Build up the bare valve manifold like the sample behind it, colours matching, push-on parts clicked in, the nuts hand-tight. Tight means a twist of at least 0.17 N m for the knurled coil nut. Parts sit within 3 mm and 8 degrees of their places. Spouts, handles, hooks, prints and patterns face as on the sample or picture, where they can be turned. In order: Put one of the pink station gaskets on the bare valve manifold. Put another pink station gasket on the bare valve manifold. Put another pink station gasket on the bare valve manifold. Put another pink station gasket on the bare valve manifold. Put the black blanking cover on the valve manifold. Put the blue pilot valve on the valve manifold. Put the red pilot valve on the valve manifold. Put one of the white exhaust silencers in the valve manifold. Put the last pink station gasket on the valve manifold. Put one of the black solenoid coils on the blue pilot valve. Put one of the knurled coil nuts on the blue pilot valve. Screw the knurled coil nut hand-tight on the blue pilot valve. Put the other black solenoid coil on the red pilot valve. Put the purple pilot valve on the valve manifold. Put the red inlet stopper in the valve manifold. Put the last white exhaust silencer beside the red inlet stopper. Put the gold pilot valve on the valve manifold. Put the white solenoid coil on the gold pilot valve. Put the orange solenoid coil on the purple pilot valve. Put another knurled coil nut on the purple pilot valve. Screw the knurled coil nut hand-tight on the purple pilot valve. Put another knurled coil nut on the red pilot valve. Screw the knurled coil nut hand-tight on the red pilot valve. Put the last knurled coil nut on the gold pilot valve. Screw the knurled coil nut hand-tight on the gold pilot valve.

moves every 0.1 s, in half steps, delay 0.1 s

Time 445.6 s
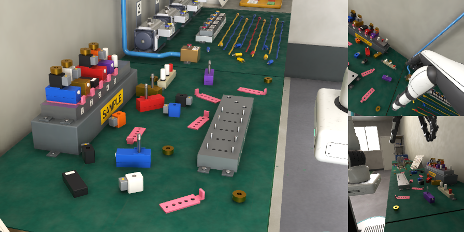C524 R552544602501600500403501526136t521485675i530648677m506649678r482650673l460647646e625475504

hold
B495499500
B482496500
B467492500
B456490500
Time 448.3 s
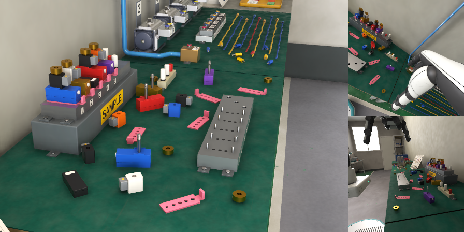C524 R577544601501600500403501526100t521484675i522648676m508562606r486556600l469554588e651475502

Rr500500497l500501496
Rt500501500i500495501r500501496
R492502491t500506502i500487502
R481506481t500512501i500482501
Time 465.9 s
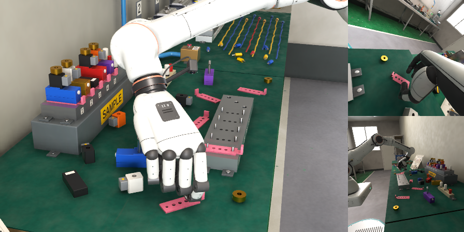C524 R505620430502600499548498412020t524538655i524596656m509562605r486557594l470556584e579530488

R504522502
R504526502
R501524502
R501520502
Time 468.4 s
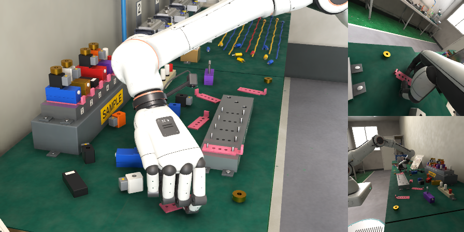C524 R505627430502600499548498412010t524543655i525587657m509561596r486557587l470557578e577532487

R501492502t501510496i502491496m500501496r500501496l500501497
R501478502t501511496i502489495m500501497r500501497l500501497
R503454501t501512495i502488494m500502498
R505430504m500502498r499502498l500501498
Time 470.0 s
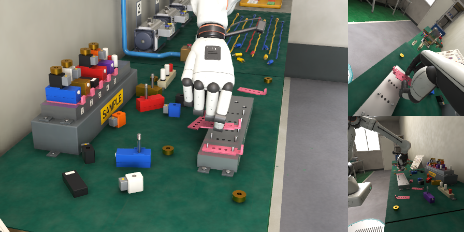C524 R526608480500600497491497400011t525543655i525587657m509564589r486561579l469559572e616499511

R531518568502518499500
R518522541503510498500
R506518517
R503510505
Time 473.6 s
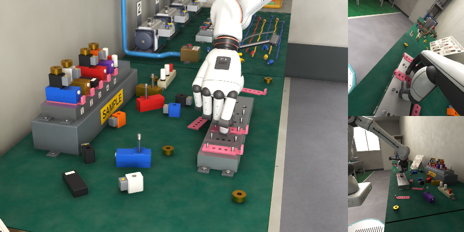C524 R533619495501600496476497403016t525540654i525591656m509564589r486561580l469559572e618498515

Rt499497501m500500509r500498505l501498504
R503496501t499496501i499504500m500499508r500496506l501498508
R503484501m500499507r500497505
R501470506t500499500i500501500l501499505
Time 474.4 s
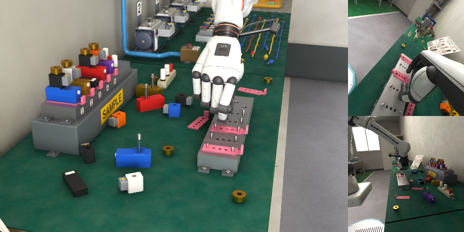C524 R532613499501600497475497403023t524535655i524597656m509562605r486555591l470555584e622497515

R490500601502522499500r500501502
R492508601502524499500
R492510601502524499500
R492508601503522501500
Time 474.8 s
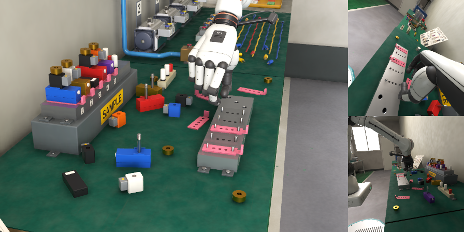C524 R530610519501600496461497408021t524537655i524596656m509562605r486557593l470555585e621498521

R491510602503522501500
R491510600503524501500
R492512601503524501500
R492512597503520501500
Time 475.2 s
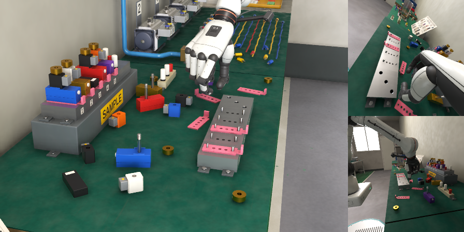C524 R528613544500600496444497417021t524537655i524596656m509562605r486557594l470555585e618500528

R493518587503516501500
R495524571504514502500
R497526544
R499522522503504501500
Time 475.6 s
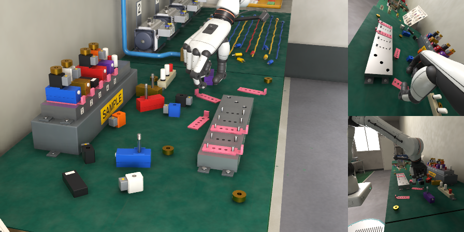C524 R526617562499600497433497426021t524537655i524596656m509562605r486557594l470555585e615504536

R500514507
hold
hold
hold
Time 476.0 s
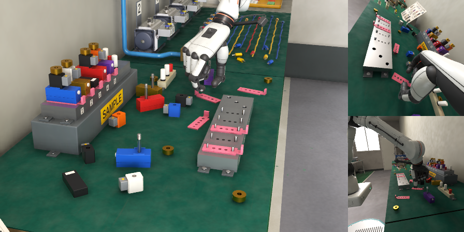C524 R525620566499600497432498427021t524537655i524596656m509562605r486557594l470555585e614505538

hold
R501510497
R501522497503500501500
R502526496
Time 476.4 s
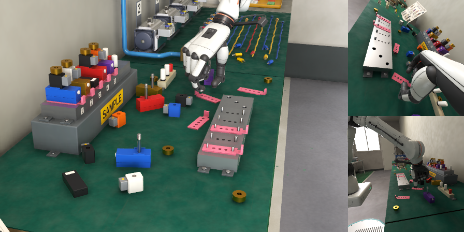C524 R525620566499600498432498427021t524537655i524596656m509562605r486557594l470555585e613505538

R502524499
R502520499
R502514499
R502506499
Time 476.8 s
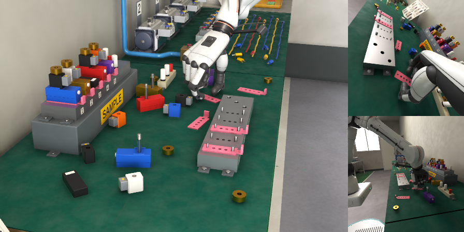C524 R525626565499600499432499427021t524537655i524596656m509562605r486557594l470555585e612507539

hold
hold
Rt501504500i501495500
hold
Rt501504500
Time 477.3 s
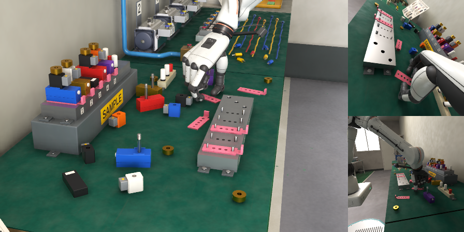C524 R525627565499600499432498427020t524538655i524596656m509562605r486557594l470555585e611507539

Rt500503500i500495500
Ri500495500
Rt500502500
Rt500503500i501495500
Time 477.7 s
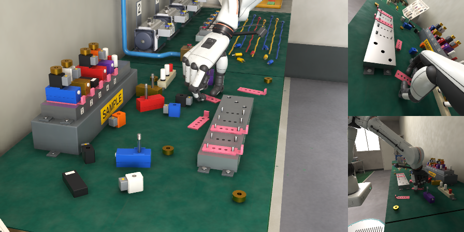C524 R525627565499600499432498427012t524542655i525589656m509562605r486557594l470555585e611507539

Rt500503500i501495500
Rt500500499i500499500
Rt500502498i500498498m500500499r500500498l500500498
Rt500504497i500496497m500499495r500500496l500500496
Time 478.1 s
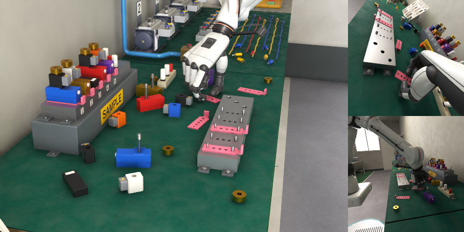C524 R525627565499600499432498427010t525543656i525587657m509562605r486557594l470555585e611507539

R503500501t501505498i501495498l501500496
Rt500506498i501494498m500500495r500500496l501501496
Rm500500495r500500496l501501496
Rr499500496
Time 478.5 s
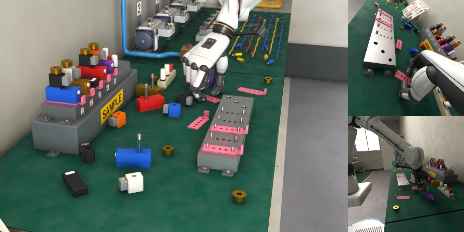C524 R525627565499600499432498427010t525543655i525587656m509561600r486557590l470556581e611507539

Rt501507498m500500496r499501496l500501497
Rm500500496r500501496l500501497
R502492499t501509496i501491496m500500496r500501496l500501497
R502478499t501511496i502489496m500501496r500501496l500501497
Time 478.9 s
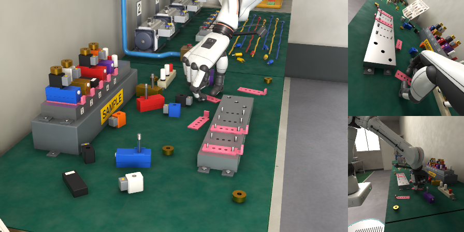C524 R525627565499600499432498427010t524543655i525587656m509561595r486557585l470557577e611507539

R501458494500504500500i502489495
R504438488500512500500m500502498r499502498l500501498
R507436474500526500500m500502498
R509448461500542500500
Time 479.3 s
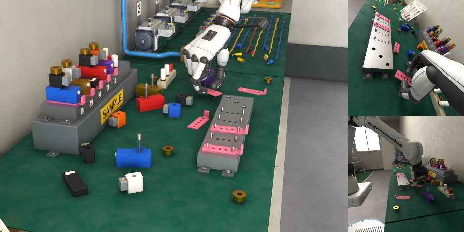C524 R526619564499600499429499429011t525543655i525587657m509563590r486558581l469559573e615504536

R511468453500552500500r500502499
R512478450500558500500
R511486453500558500500
R511490458501556502500
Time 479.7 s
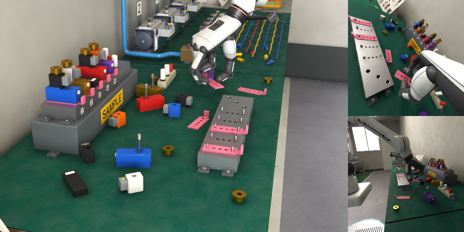C524 R527611555499600499408499460011t525543655i525587657m509564589r486560580l469559572e629496522

R509494461501552502500
R509494469503542501500
R506496475502534499500
R505496478500530500500
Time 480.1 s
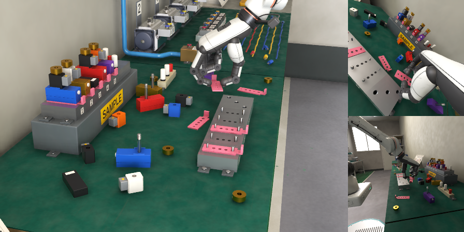C524 R529610547499600500400499497011t525543655i525587657m509564589r486561580l469559572e641493512

R504498481500528500500
R506498482502524499500
R504498483500522500500
R503496486500522500500
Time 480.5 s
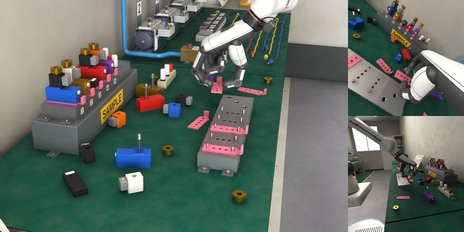C524 R530610543499600501402499518011t525543655i525587657m509564589r486561580l469559572e647493509

R503496486500522500500
R505498485500522500500
R505498485500522500500
R503498486500522500500
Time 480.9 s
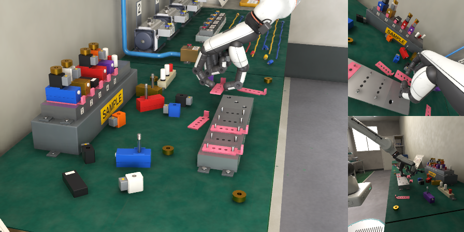C524 R531609540499600501406499534011t525543655i525587657m509564589r486561580l469559572e650493508

R502498485502524499500
R504498481502528499500
R506496475500536500500
R506496472500546500500
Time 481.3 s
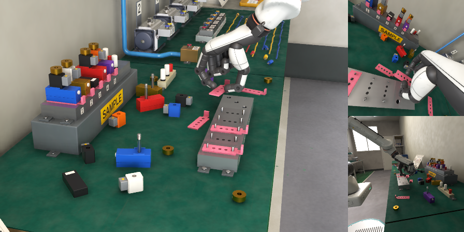C524 R531609536499600502414498551011t525543655i525587657m509564589r486561580l469559572e651493508

R506496468502550499500
R507496462502554499500
R509496461499558498500
R509496461499558498500
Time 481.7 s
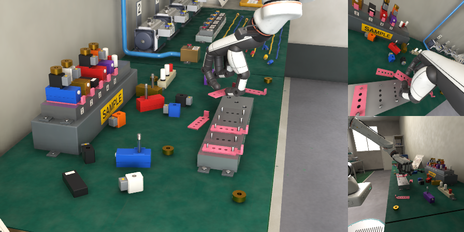C524 R533608529498600503439496579011t525543655i525587657m509564589r486561580l469559572e648493509

R510498459498558497500
R510498456498558497500
R510500456500558496500
R511504453498558497500
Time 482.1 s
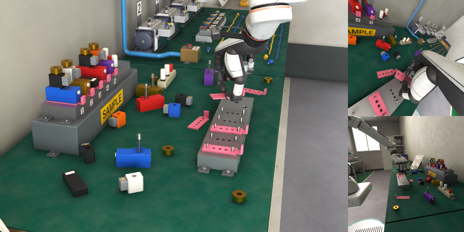C524 R534607521498600503478496597011t525543655i525587657m509564589r486561580l469559572e637494506

R510512456498552497500
R511518460498544497500
R509524469498534497500
R506528482496520498500
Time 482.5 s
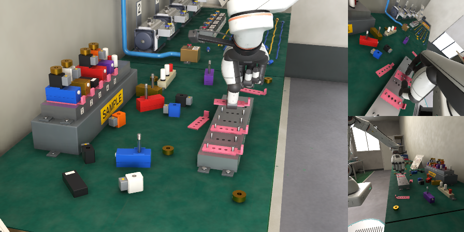C524 R536608511499600504517496598011t525543655i525587657m509564589r486561580l469559572e624497501

R505524492
hold
hold
hold
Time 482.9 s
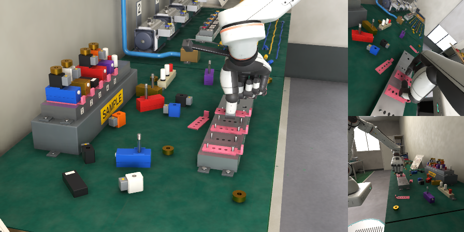C524 R537613508500600503526497597011t525543655i525587657m509564589r486561580l469559572e619498500

hold
R501502502
R502506503
R502510503500498500500
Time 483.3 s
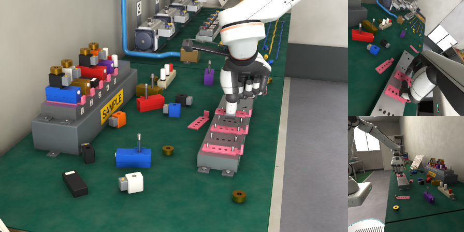C524 R537613509500600502525497597011t525543655i525587657m509564589r486561580l469559572e619498500

R502510503
R501508502
R501508502
R501508502
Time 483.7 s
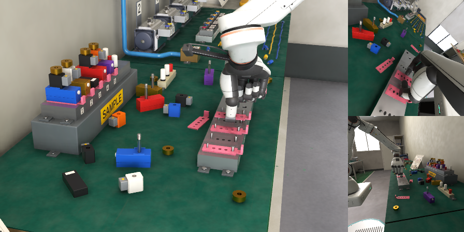C524 R537616509501600503525497597011t525543655i525587657m509564589r486561580l469559572e618499500

R501508502
R501510502
R503510501
R503508501
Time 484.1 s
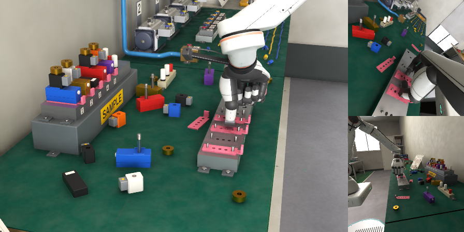C524 R537618509501600503525497597011t525543655i525587657m509564589r486561580l469559572e617499499

hold
hold
R501502502t501510496i502490496
Rt500504498i501496498
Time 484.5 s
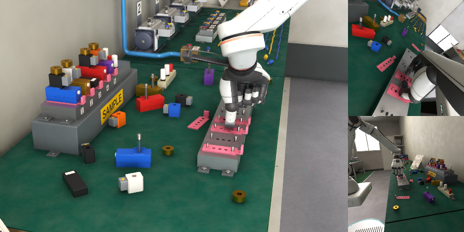C524 R537619509500600503525497597011t525543655i525587657m509564589r486561580l469559572e616499499

Rt500499500i500501500
hold
Rt500498500i499502500
R503500501t500497500i499503500
Rt500494500i499506500m500500501r500500501l500500501
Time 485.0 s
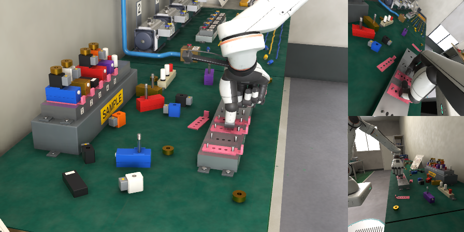C524 R537619509500600503525497597013t525542655i525588656m509564589r486561580l469559572e616499499

Ri499507500m500499507r500498506l501497504
R501498502i499507500m500499508r500498505l501497507
Rt499498501i499504501m500500508r500498509l501498505
R501496502t499496500i500503500m499500508
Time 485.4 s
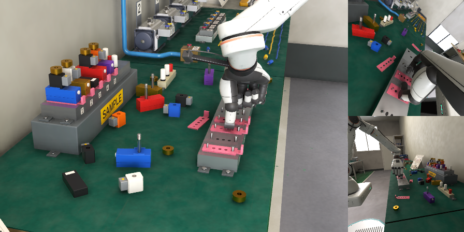C524 R537619509500600503525497597021t524537654i524596656m509563596r486559585l469556578e616499499

R503486505i500500501m499499507r500499507l500500502
R506472513t499498500i500499500m500498506r500500503l500500502
R513462536500502500500t500502500i500499500r500500503l500500502
R522462562500504500500r500500502l501500502
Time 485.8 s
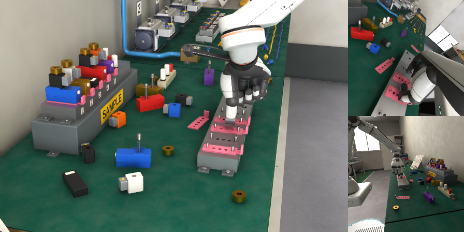C524 R538615511500600502525498597024t523534655i524596657m509562604r486558592l469556580e618498500

R528476584500508500500l501500502
R531490596500508500500l501500502
R535500601500510500500t500501500l500500502
R535504601503510501500l500500502
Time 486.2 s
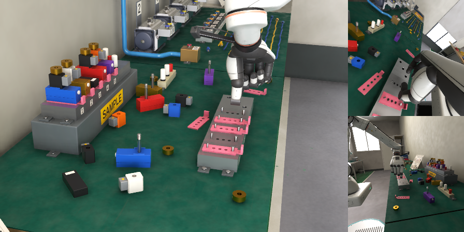C524 R544611529501600501529499596021t524537654i524596656m509561605r486558594l470556583e626496506

R535506601503510501500
R535506601503510501500
R534506599503512501500
R533506602504512500500
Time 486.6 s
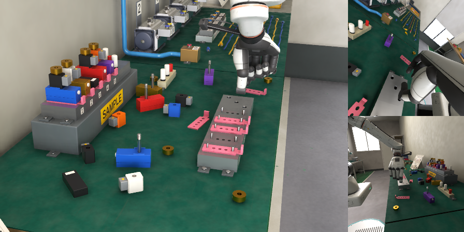C524 R551612551500600501537499593020t524537655i524596656m509561605r486558594l470556584e631495510

R535506601504510500500
R534508599504508500500
R529514588503508501500
R524520572503506501500
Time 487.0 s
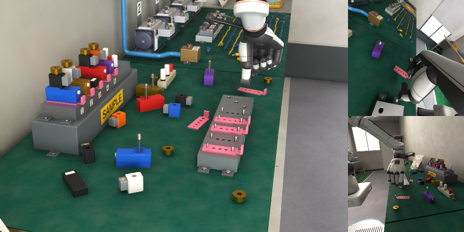C524 R557614570500600501542499591020t524537655i524596656m509561605r486558594l470556584e631495513

R515524547504504500500
R509524525
R503514508
R501504502
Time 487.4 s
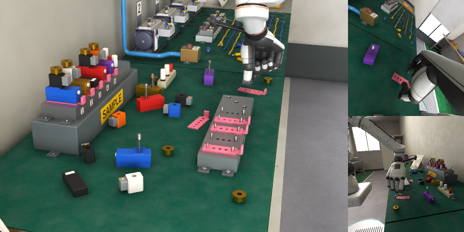C524 R560619581501600502545498589020t524537654i524596656m509561605r486558594l470556584e628496517

hold
hold
R502510499500502500500
R502522499
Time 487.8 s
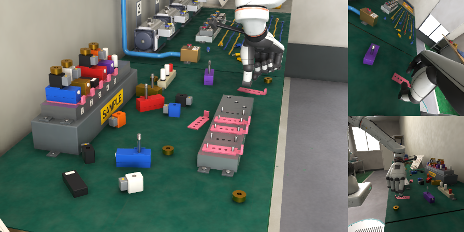C524 R560620582501600503545497589020t524537654i524596656m509561605r486558594l470556584e627496517

R502528499
R502526499
R502522499
R502514499
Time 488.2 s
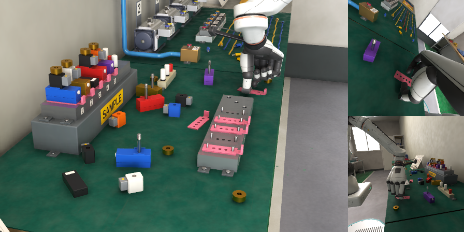C524 R561626581501600503546497589020t524537654i524596656m509561605r486558594l470556584e624497518

R500506500
hold
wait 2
Rt501505500i501495500
hold
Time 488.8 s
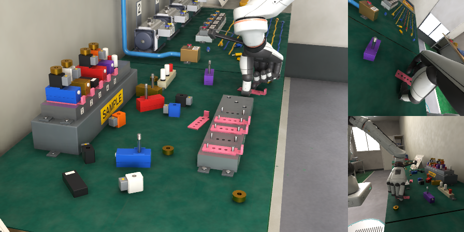C524 R560627581501600503546497589020t524537655i524596656m509561605r486558594l470556584e623497519

hold
Rt500502500i500495500
hold
Rt500501500i500496500
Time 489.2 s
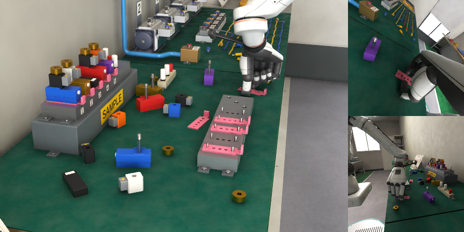C524 R560627581501600503546497589012t525542655i525590656m509561605r486558594l470556584e623497519

Rt500502500i501495500
Rt500503500
Rt500499500i500499500
Rt500502499i500498499m500500499r500500499l501500499
Rt500504498i500496498m500500496r500500496l501500496
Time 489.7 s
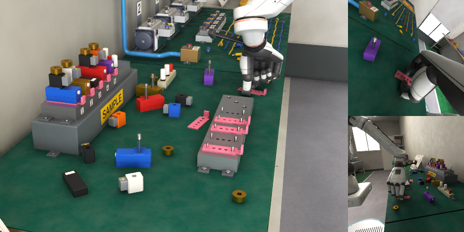C524 R560627581501600503546497589010t525543655i525587657m509561605r486558594l470556584e623497519

Rt501506498i501495498m500500495
Rt500506498m500500495r500500496l501501496
Rt500507498i501494498m500500495r500500496l501501496
Rm500500496r500500496
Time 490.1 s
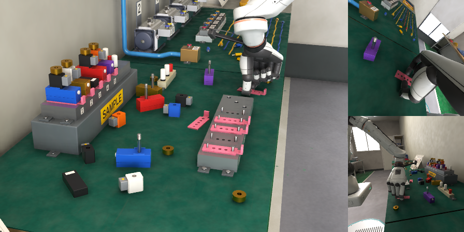C524 R560627581501600503546497589010t525543655i525587656m509561599r486557590l470556580e623497519

Rm500500496r500500496l500501497
Rm500500496r499501496l500501497
R502494499t501509496i502491496m500500496r499501496l500501497
R502480499t501511495i502489495m500501496r500501496l500501497
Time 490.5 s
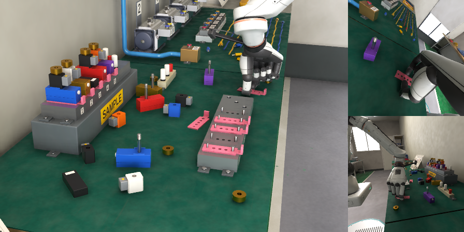C524 R560627581501600503546497589010t524543655i525587657m509562594r486558584l470558576e623497519

R499458494t501512495m500501497r500501497
R495438484500498500500m500502498r500501497l500501498
R487436461500496500500m500502498r499502498
R476448428500492500500
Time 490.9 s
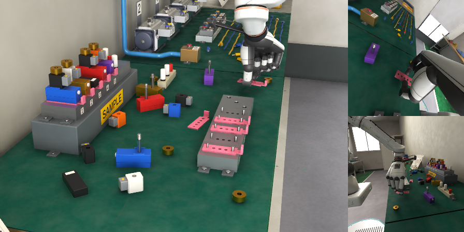C524 R560617579500600503545497589011t525543655i525587657m509563590r486559581l469559573e628496516

R467468405500490500500
R463484396500490500500
R463494396497488499500
R465498395497486499500r500502499
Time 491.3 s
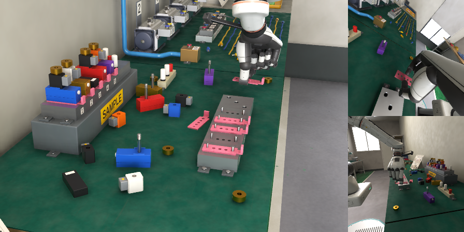C524 R553611558500600504539496592011t525543655i525587657m509564589r486560580l469559572e632494511

R465498395497486499500
R465498395496488500500
R465500399496488500500
R469504409496490500500
